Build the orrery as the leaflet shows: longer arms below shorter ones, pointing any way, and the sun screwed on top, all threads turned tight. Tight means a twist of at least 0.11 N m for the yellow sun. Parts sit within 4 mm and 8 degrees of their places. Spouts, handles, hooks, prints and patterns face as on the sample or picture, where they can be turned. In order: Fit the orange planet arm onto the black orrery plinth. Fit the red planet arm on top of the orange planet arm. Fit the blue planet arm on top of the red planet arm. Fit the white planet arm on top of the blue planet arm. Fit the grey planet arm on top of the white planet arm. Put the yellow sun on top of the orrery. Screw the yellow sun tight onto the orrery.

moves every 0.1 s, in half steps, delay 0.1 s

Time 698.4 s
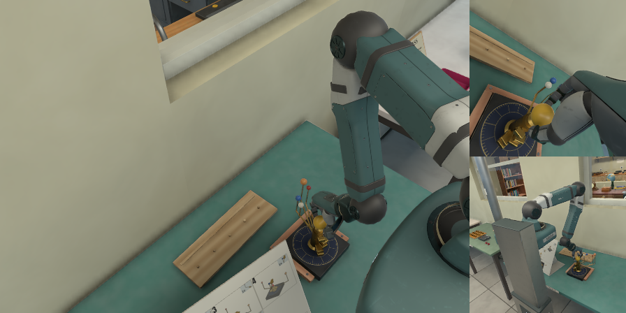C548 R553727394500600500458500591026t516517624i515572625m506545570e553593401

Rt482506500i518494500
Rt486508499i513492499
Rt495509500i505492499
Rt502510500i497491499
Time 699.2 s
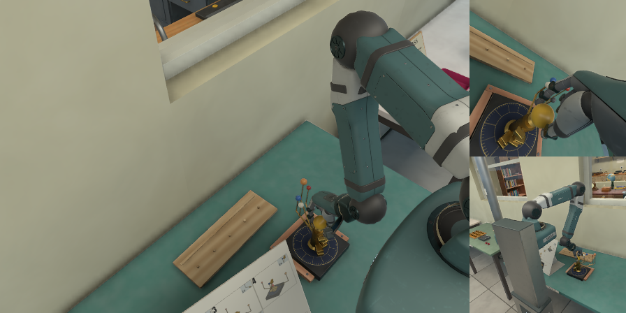C548 R553727394500600500458500591012t499528625i532563626m506545570e553593401

Rt509504499i492495497
Rt511504499i492495498
Rt512505499i491494498
Rt512506499i492493498
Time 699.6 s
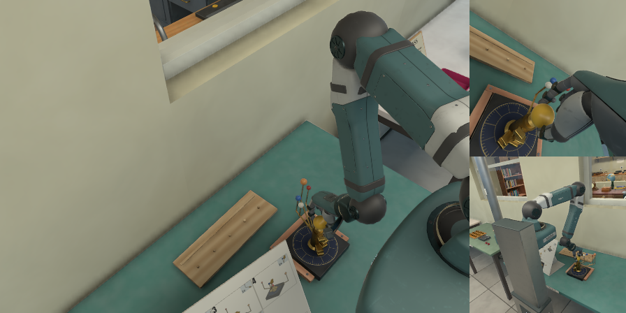C548 R553727394500600500458500591017t504524625i526567625m506545570e553593401

Rt511507498i493493498
hold
Rt504499500i497500500
Rt502496500i498503500
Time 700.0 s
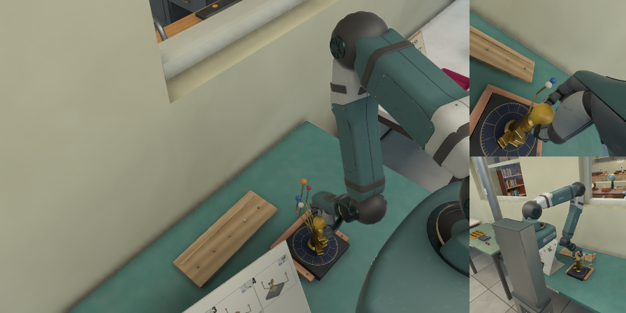C548 R553727394500600500458500591021t516521624i515569625m506545570e553593401

Rt501496500i499504500
Rt496497499i503502499
Rt488500500i511499500
Rt482505500i517495500
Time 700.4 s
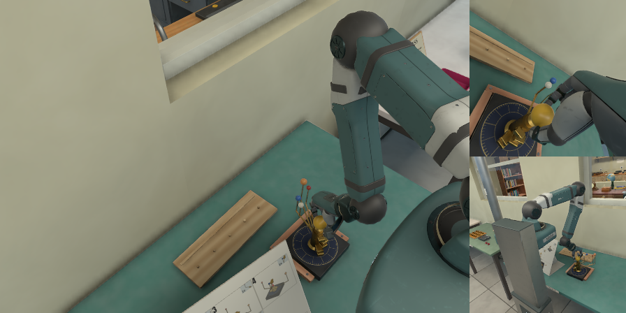C548 R553727394500600500458500591027t514517624i517572625m506545570e553593401

Rt483508500i516492500
Rt491509499i508492499
Rt500509500i500492499
Rt506510500i495491499
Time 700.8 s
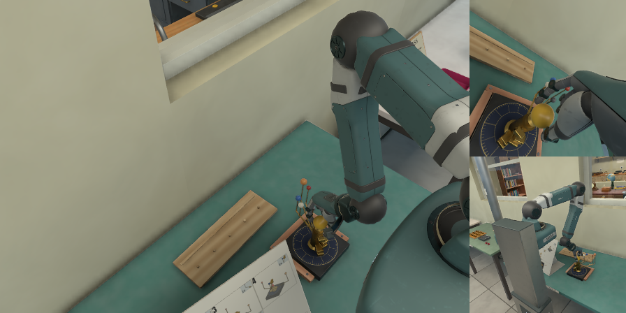C548 R553727394500600500458500591014t496525624i534564625m506545570e553593401

Rt508506500
Ri495493498
Rt508504500i494494498
Rt509504500i493495498
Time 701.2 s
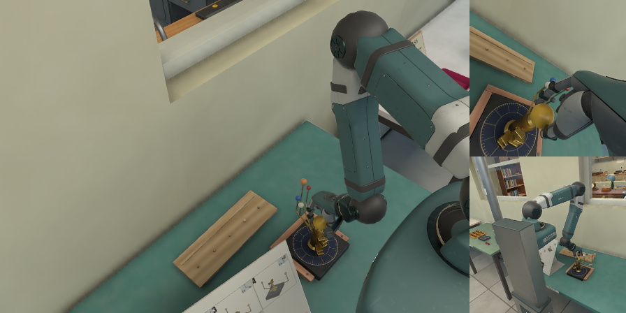C548 R553727394500600500458500591012t500527624i532563626m506545570e553593401

Rt511504499i492495497
Rt511504499i491495498
Rt512505499i491494498
Rt511506498i492493498
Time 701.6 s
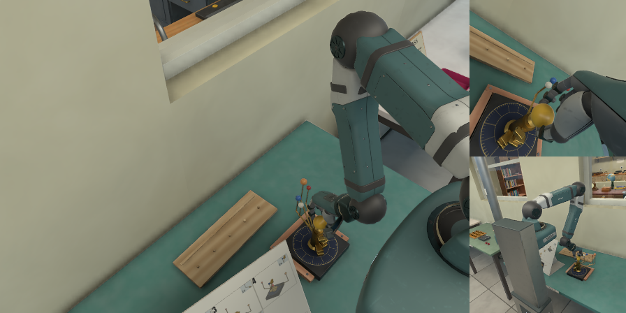C548 R553727394500600500458500591018t506523624i524567625m506545570e553593401

Rt510508498i495492498
Rt505500500i496499500
Rt503498500i498502500
Rt502495500i499504500
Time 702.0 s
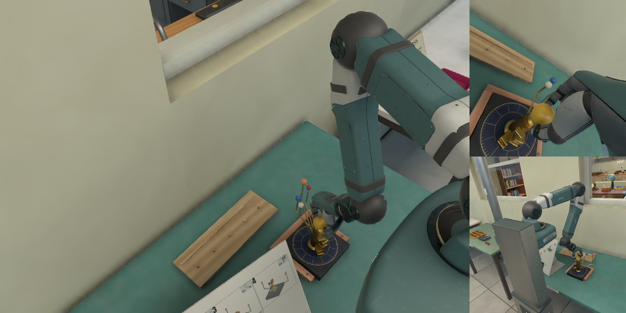C548 R553727394500600500458500591022t516521625i515570626m506545570e553593401

Rt499496499i501503499
Rt491498500i508500500
Rt483503500i515496500
Rt481508500i517493500
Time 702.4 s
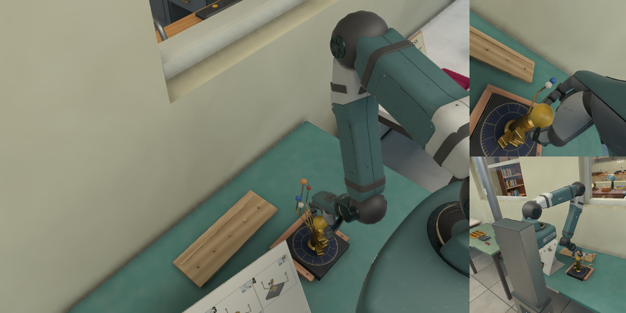C548 R553727394500600500458500591027t511517624i520572625m506545570e553593401

Rt488509500i512492500
Rt497509500i503492499
Rt504510500i496491499
Rt506509499i494491498
